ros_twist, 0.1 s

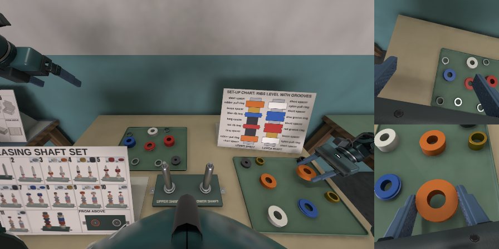R 371 -484 884, -12 72 -69, 99 16 0, 56. L 502 409 1197, 62 0 -79, 0 -100 0, 110. Base. Head 0 41. Camera 113 0 1362, 75 0 -66, 0 -100 0

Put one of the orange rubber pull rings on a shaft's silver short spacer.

right_twist: {linear: {x: 0.004, y: -0.021, z: 0.098}, angular: {x: 0.00, y: 0.00, z: 0.00}}
right_gripper: {position: 0.046}
left_twist: {linear: {x: 0.000, y: 0.000, z: 0.000}, angular: {x: 0.00, y: 0.00, z: 0.00}}
left_gripper: {position: 0.110}
cmd_vel: {linear: {x: 0.000, y: 0.000}, angular: {z: 0.00}}
head: {pan: 0.00, tilt: 0.00}
